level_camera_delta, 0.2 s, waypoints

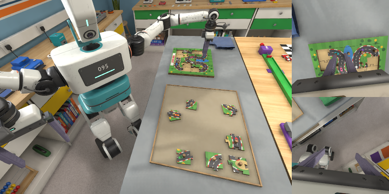R -367 433 209, 0 100 0, -81 0 -59, 128. L 387 572 984, 0 100 0, -19 0 -98, 32. Base. Camera 628, -6 71 70, 100 8 0

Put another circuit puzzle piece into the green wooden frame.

R500500500 L484492456500507500500 B500500500
